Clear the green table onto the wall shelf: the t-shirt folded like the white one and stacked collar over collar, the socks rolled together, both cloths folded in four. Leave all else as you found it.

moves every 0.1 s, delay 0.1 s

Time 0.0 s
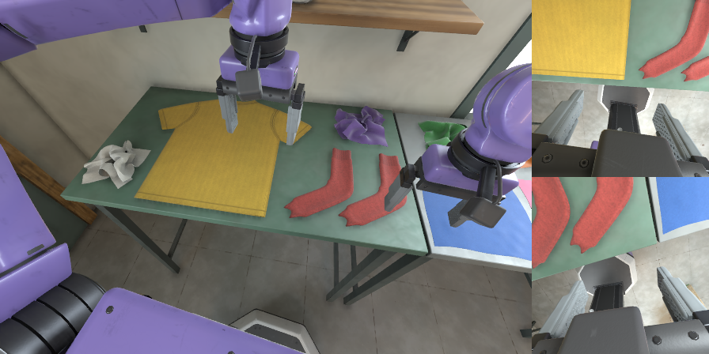C553 R569590297500600500596500472094e620530231 L500569324500600500596500472094e421523298 E516553

hold
E498490
E494465
E488431
E483401
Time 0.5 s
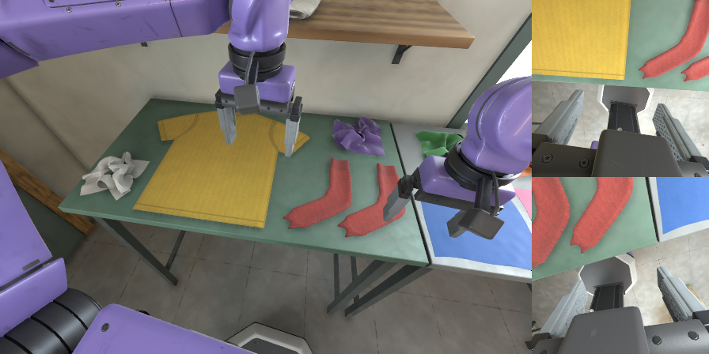C549 R568592297500600500596500474094e620531231 L499570323500600500596500474094e420524296 E516549

E481385
E481389
E485412
E491446
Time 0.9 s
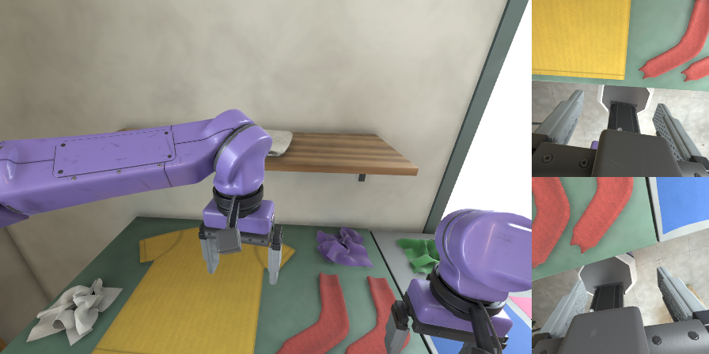C521 R562604299500600500598500482094e619543238 L490582319500600500598500482094e414536285 E511520

hold
hold
hold
hold
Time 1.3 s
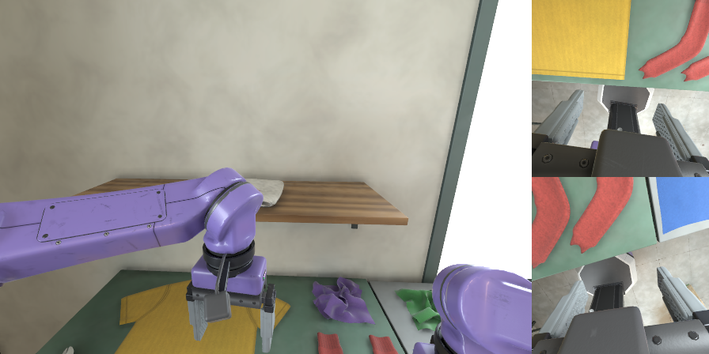C515 R561606300500600500599500484094e619545240 L489584318500600500599500484094e413538283 E510515

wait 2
E504502
E522508
E551519
E586531
E616542
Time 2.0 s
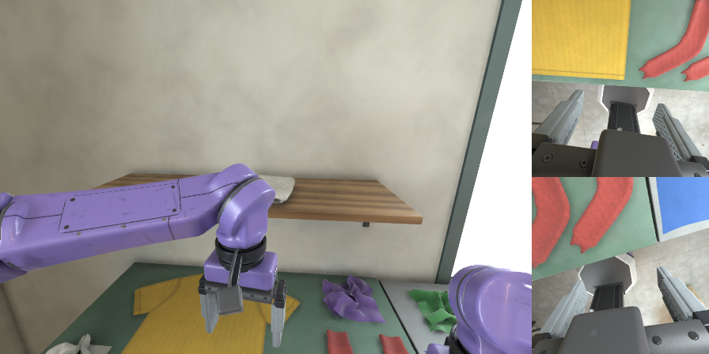C518 R569605293500600500596500472094e620544227 L500583319500600500596500472094e421537293 E517517

E635549
E639551
E627546
E601537
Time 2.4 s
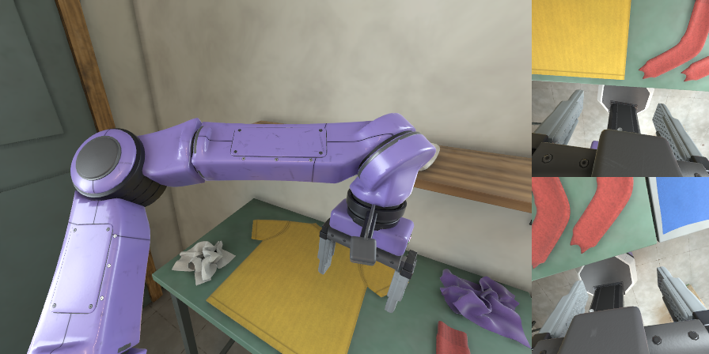C529 R594600249500600500567500426094e603539166 L549578307500600500568500426094e468532326 E548529

E565524
hold
hold
hold
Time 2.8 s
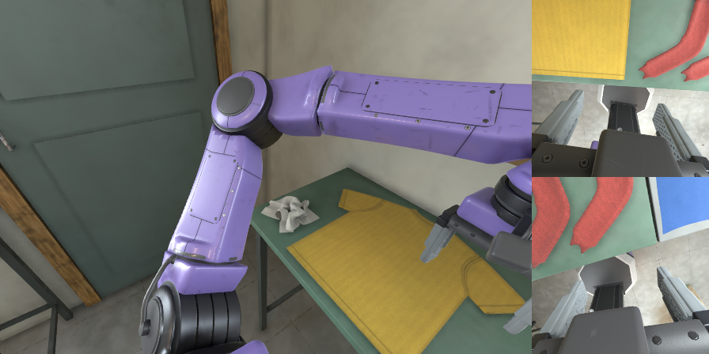C535 R597597223500600500544500410094e582537140 L571576291500600500544500410094e498530333 E564535

hold
hold
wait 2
E487501
E461502
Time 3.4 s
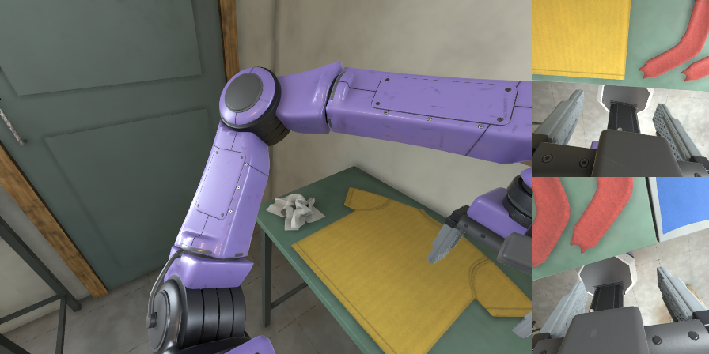C536 R597597223500600500544500410094e582537140 L571576291500600500544500410094e498530333 E564535

E426504
E393506
E371508
E365508
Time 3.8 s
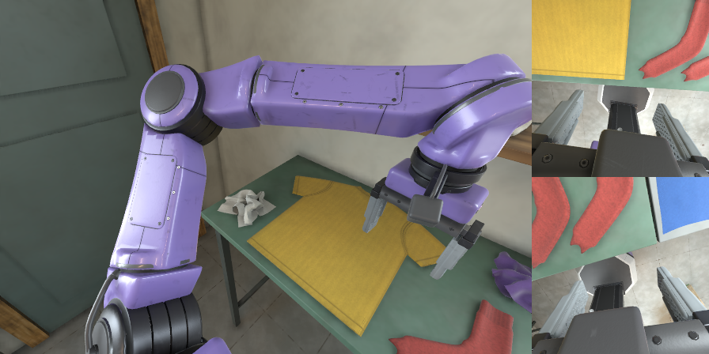C537 R592597258500600500574500433094e608536176 L542575312500600500574500433094e459529324 E543536

E375507
E401506
E437504
hold
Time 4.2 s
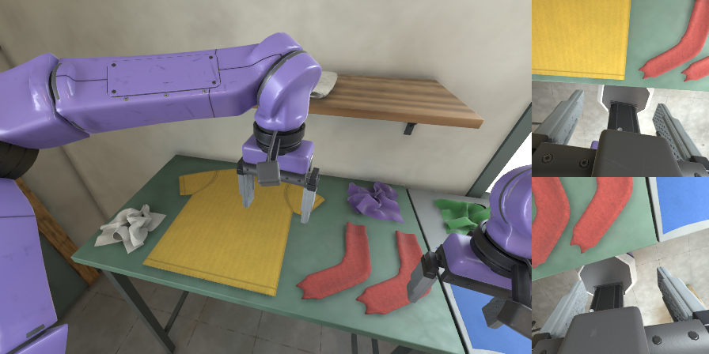C538 R571596293500600500595500470094e620536225 L503575321500600500595500470094e422528297 E518538

hold
hold
hold
hold
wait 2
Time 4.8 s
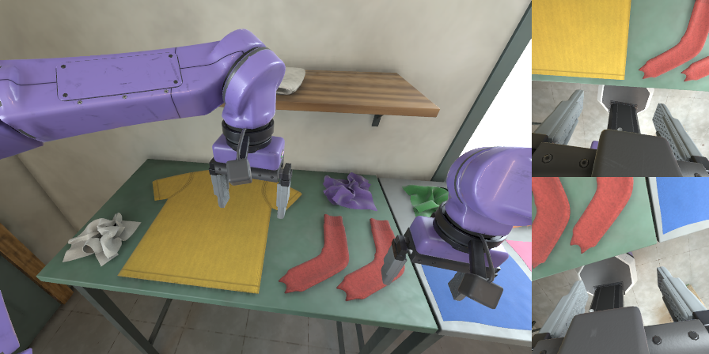C539 R566596297500600500597500477094e619535233 L496575321500600500597500477094e418528291 E514538

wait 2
Re501497501 Le499497501
Re502495502 Le499495502
R500501500e502493503 L500501500e498493503
Re502491503 Le498492504
Re503490503 Le497491504
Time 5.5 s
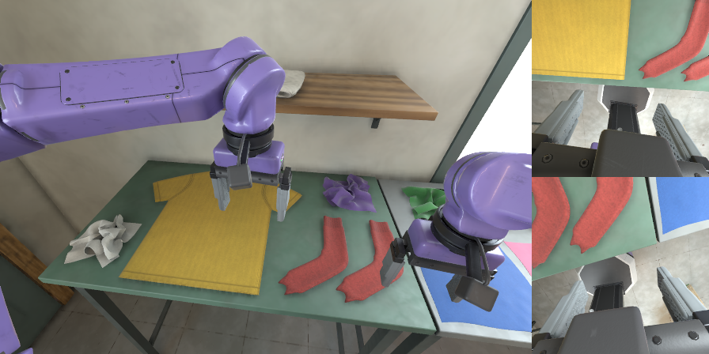C539 R566598297500600500597500477094e620536234 L496577321500600500597500477094e417529292 E514538

Re503488504 Le497489505
Re503487505 Le497487505
Re504486505 Le497486506
Re504485506 Le497485506
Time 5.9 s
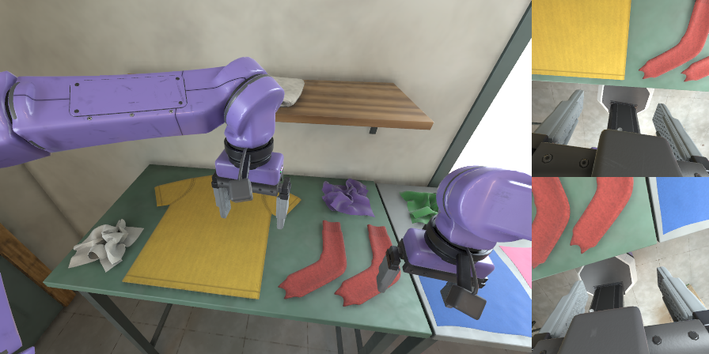C539 R566605297500600500597500477094e621538235 L496583321500600500597500477094e417531293 E514538

Re504483506 Le497483507
Re503482507 Le498482507
Re503481508 Le498482507
Re503481508 Le498482507
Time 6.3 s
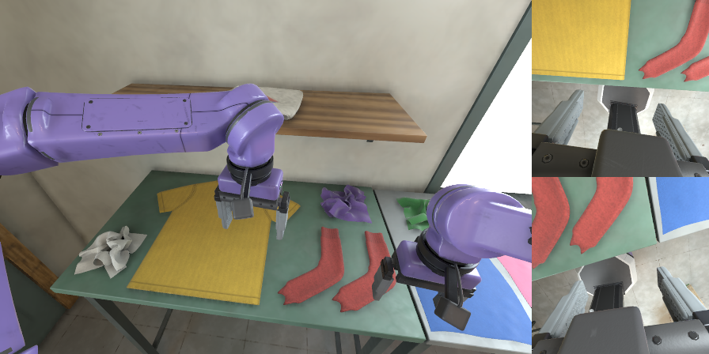C539 R566613297500600500597500477094e622541237 L496591321500600500597500477094e416534295 E514538

R500500500e503481508 Le498482508
Re502480509 Le499481508
Re502480509 Le499481508
Re502480510 Le500480507
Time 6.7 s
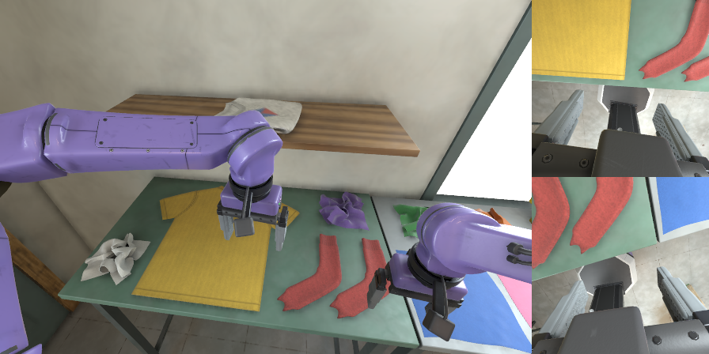C539 R566621297500600500597500477094e622543240 L496600321500600500597500477094e416537298 E514538

Re502480510 Le500480508
Re501480510 Le501480508
Re501480510 Le501481508
Re501481511 Le501481508
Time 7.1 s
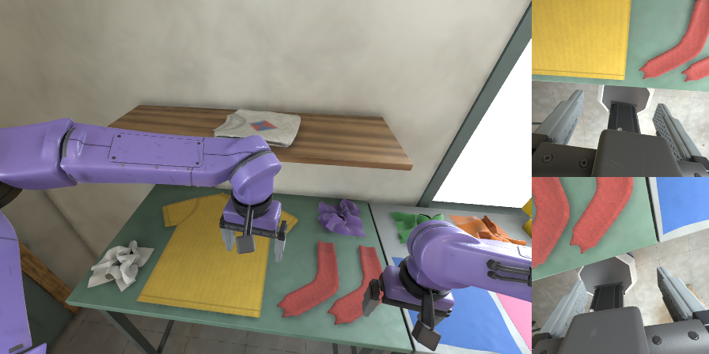C539 R566631297500600500597500477094e623546243 L496609321500600500597500477094e416540300 E514538

Re500480511 Le502481508
Re500481511 Le502481508
Re500481511 Le502481508
R500499500e500482512 Le503481508
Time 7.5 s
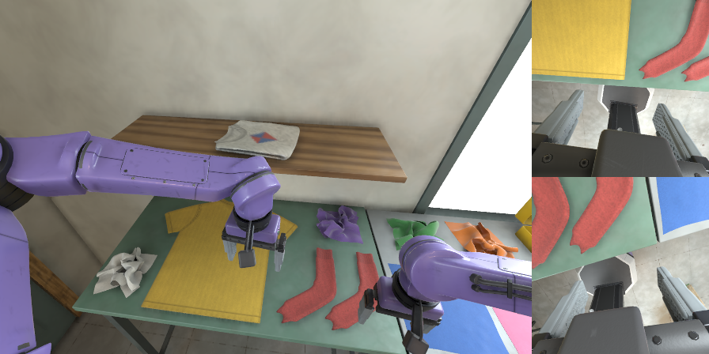C539 R566640297500600500597500477094e623549247 L496618321500600500597500477094e416543303 E514538

Re499482512 Le503480508
Re499482512 Le504481508
Re499483512 Le504481508
Re499485511 Le504484507
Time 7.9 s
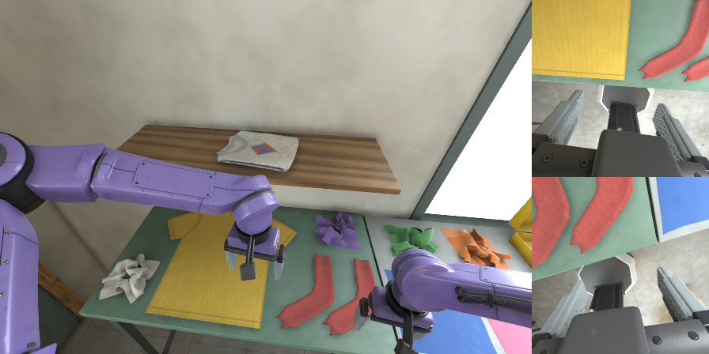C539 R566648297500600500597500477094e622553250 L496626321500600500597500477094e417547305 E514538

Re499487509 L500499500e503486506
Re499489508 Le503488505
hold
R500499500e499492505 Le502491503
